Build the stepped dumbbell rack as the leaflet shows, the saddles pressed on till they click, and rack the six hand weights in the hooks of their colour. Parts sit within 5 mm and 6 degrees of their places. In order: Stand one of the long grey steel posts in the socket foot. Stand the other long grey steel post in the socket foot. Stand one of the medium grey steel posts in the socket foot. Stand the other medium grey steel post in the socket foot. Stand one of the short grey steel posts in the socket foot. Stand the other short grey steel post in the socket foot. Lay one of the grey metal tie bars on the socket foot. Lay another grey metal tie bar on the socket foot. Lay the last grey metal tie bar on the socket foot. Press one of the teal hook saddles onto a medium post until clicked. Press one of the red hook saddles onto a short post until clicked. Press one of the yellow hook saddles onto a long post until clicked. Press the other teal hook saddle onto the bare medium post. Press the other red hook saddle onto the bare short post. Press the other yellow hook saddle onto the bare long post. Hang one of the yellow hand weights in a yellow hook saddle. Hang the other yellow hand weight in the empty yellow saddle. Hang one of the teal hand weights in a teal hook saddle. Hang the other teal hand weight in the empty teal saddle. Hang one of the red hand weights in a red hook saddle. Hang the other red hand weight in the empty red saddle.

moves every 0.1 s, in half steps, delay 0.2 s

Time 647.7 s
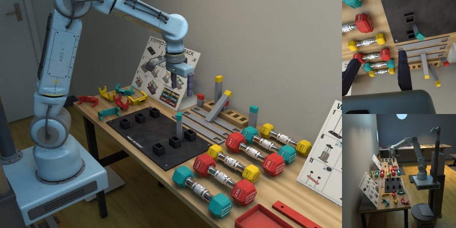C528 R500617511499600500438500579072e431535483

hold
R505502509501510498500
R514506523503528497500
R524510541507544494500
R530514552509554493500
R532514557512562492500
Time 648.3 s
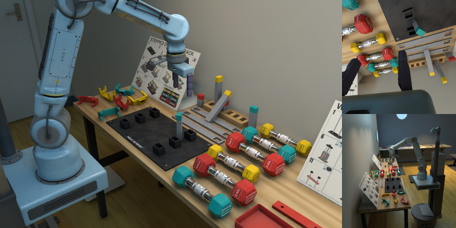C528 R502618515501600501450500586072e432535483

R534516558511564494500
R534514560513564495500
R534516558515564495500
R532514557515564495500
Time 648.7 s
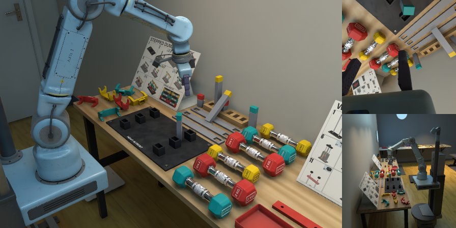C528 R510622527508599507493494600072e437538489

R532514557517562496500
R534514558519562497500
R534514558520562498500
R532514557520562500500
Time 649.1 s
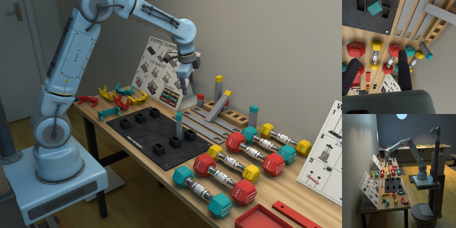C528 R517625540516598512539482591072e442541496

R532514557522560500460
R532514557523560501460
R533514555523560501460
R533514555524558504467
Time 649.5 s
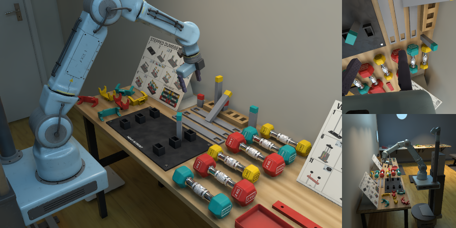C528 R524628552524596518574470560068e446546505

R532514557526558505500
R533514555526558505500
R532514557528558505500
R534514558530558506500
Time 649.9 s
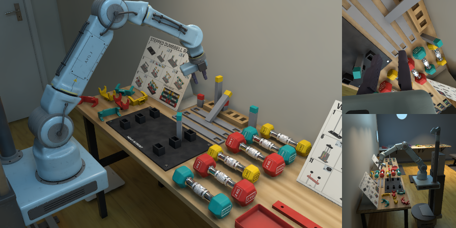C528 R532631564530592523593466516030e449552514

R534514558532558507500
R532514557532556507500
R533514555532554507500
R533514555533554509500
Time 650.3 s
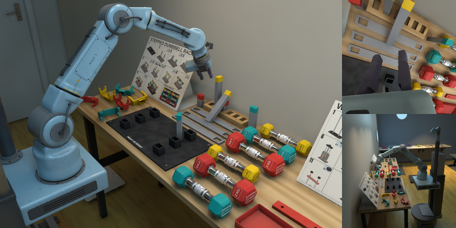C528 R539634577537588528591472468030e452560525

R535514556535554510500
R531512550533548509500
R524510541527538507500
R516506524517524505500
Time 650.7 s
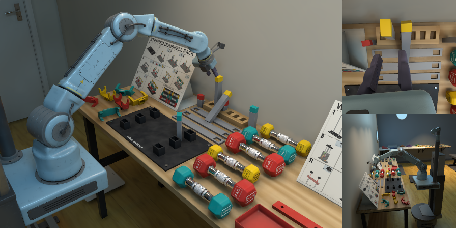C528 R546637589544584533571490430030e454569535

R507504509
hold
hold
R500502500
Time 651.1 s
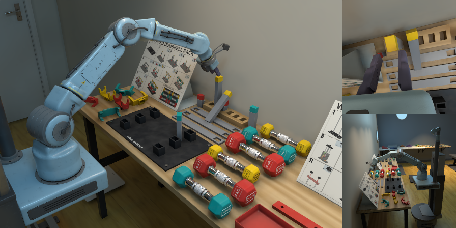C528 R549638594546582535560500420030e455575539

R506518507
R513536514501498498500e522526505
R520546519e528536505
R523542518
R517532516
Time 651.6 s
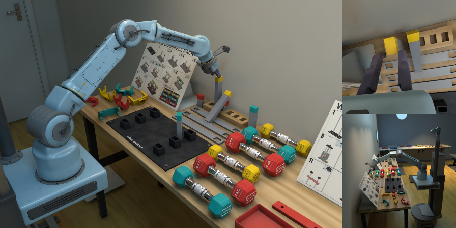C528 R550642596546581535560500420030e457578540

R510522513
R506508507
hold
hold
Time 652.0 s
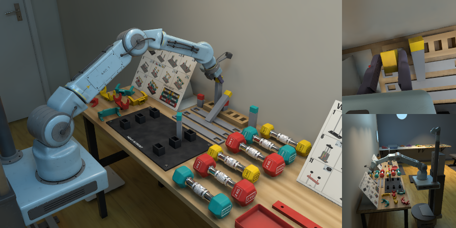C528 R554650599547581535561500420030e461585542

R498500499500500500470
hold
R500500500
hold
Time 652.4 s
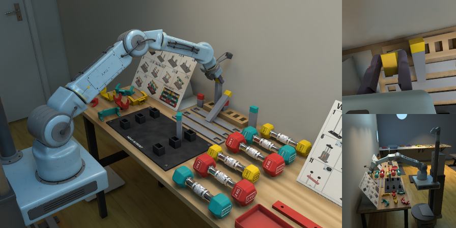C528 R554650599547581535561500420029e462586542

hold
hold
hold
hold
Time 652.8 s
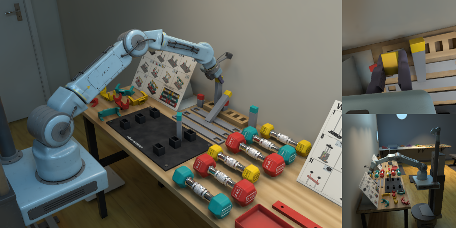C528 R554650599547581535561500420019e462586542

R500476500
R497448497498496499500
R479426487495484502500
R460422470489472506500
R441428449485458509500
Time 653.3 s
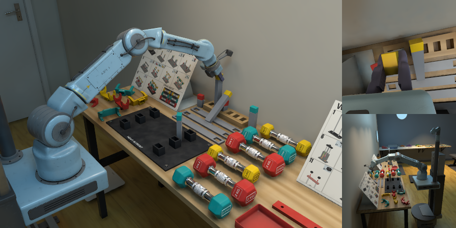C528 R554645599546581535562499421019e461584541

R427444432485446511500
R424464418485442509500
R424482407488440508500
R426498402492440508500
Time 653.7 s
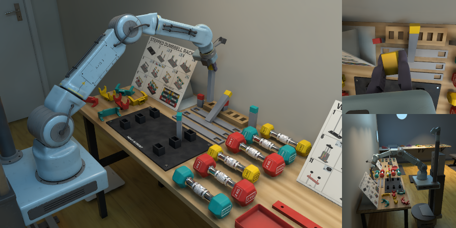C528 R542630589531587539582497442019e457568530

R432508400496440509500
R439512403501440509500
R449514409503440508500
R461512416506440507500
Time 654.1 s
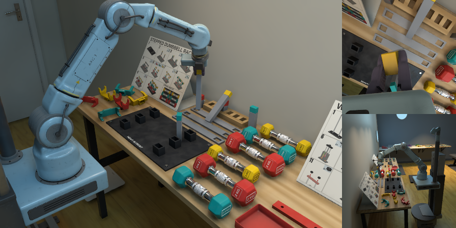C528 R527629568508590542599499483019e454554511

R471512425510440508500
R479516431514440508500
R485522437517442505500
R490528452516452504500
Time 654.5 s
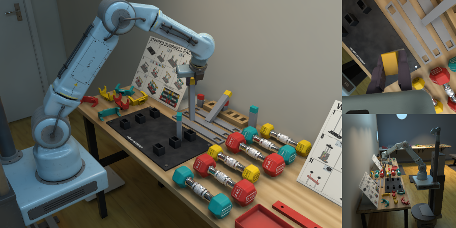C528 R518631550484588545596504527019e458551497

R493532469514464504500e539526469
R497522488508482501500e524516480
hold
hold
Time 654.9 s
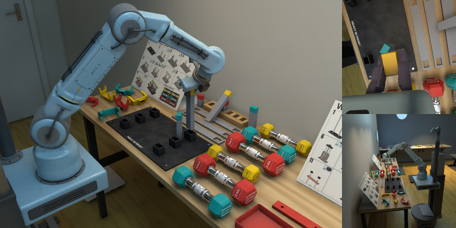C528 R515637540465582546580501560019e467556489

hold
hold
R501504498501500503500
R503508499
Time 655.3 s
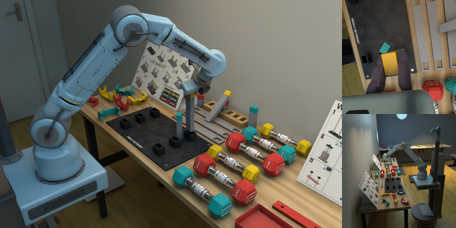C528 R515638539464581546579500561019e468557488

R504510500
R503510499500498500500
R500510500
R500512500
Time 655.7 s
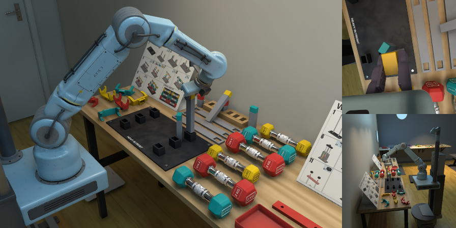C528 R516640539463580546579501561019e469558488

R500510500
hold
hold
hold
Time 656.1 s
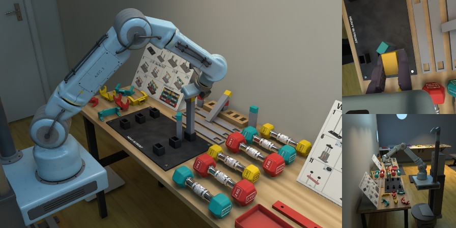C528 R516642539462580546578501562019e470559488

R500518500
R500534500
R500534500
R500522500
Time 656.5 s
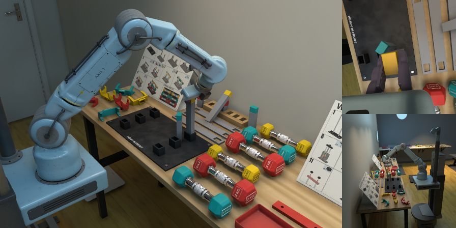C528 R516645539462580546578501562019e470559488

R500512500
hold
hold
R502502501500500500510
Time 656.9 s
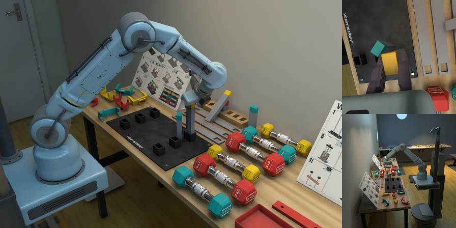C528 R516649539462580546578501562019e473562489

hold
R501500503
hold
hold
hold
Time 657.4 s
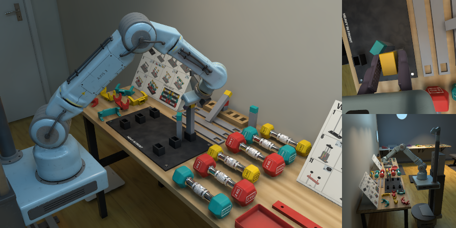C528 R516649539462580546578501562029e473562489

hold
hold
hold
R505476493
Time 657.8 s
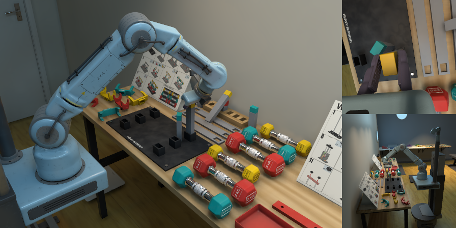C528 R516649540462580546578501562029e473562489

R509450489499502502500
R511432489491514501500
R514430497485528500500
R518444514478540500500
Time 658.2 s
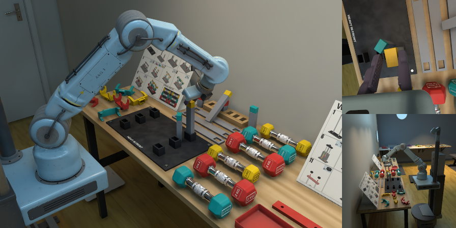C528 R517642538463581546580502561029e471560488

R526470526476550501500
R532494542478554500500
R538506549481554499511
R543520553481554499500
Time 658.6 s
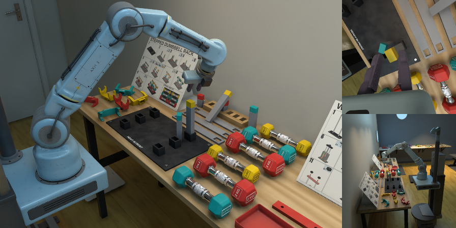C528 R522632542477588542594510531029e464554493

R547530559484556497500
R546538561489556495500
R549544564492558494500
R551546565492558492500
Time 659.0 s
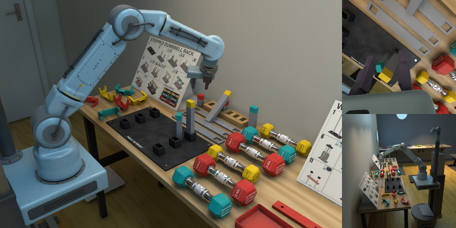C528 R531637553494593536599510489040e463558506

R553548566495558491500
R552548567499558491500
R551548565501556492500
R542540555501546492500
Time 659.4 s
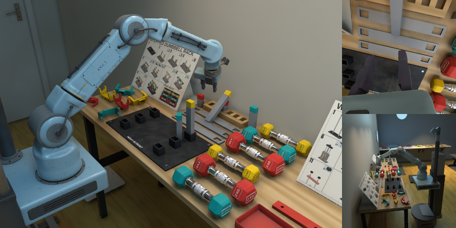C528 R542647568513595529586504448040e464568521

R532530542501534492500
R517516520502520494500
hold
hold
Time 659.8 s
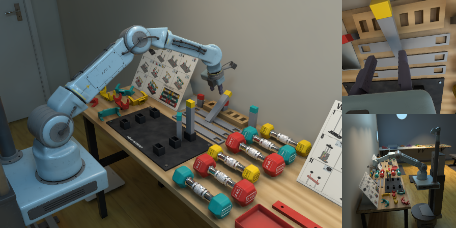C528 R550654578526593524566500425040e465581535

hold
R505520504
R510538508
R512548512503498499500
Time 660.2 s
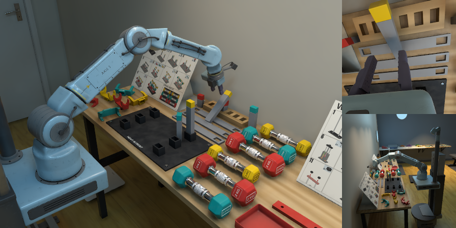C528 R551655578527593524565500424040e465582536

R511550511
R512550512
R513548514
R511538511
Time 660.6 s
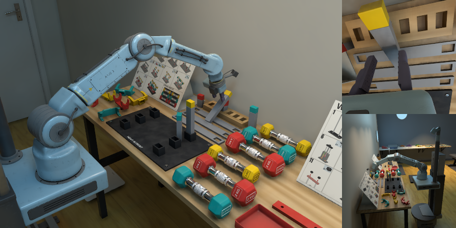C528 R553665581527593525565501424040e468588537

R505524509
R502510505
hold
R500500500
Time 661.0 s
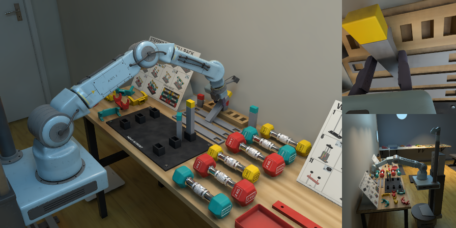C528 R555672583528593525565501424040e471595538

R500500500500500500460
hold
hold
hold
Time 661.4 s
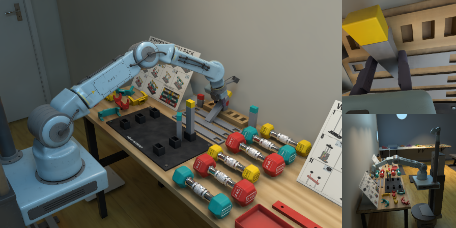C528 R555672583528593525566501424035e471596539

hold
hold
hold
hold
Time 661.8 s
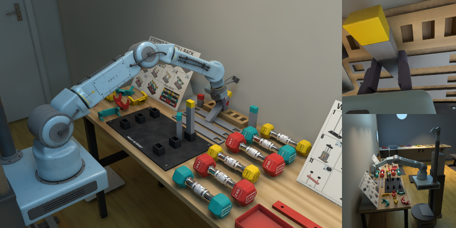C528 R555672583528593525565501424029e471596539

R492476492502500496500
R482452486505500493500e477436484
R463436480509502489500e463406474
R451442473513502486500
R438444472514502482500
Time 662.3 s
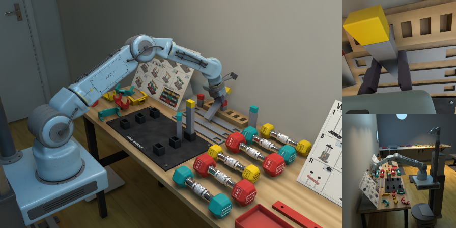C528 R552666581531591527565500424029e469589537

R426454475515502480500
R415462480515502480500
R420474484513502484500
R433486489510500487500
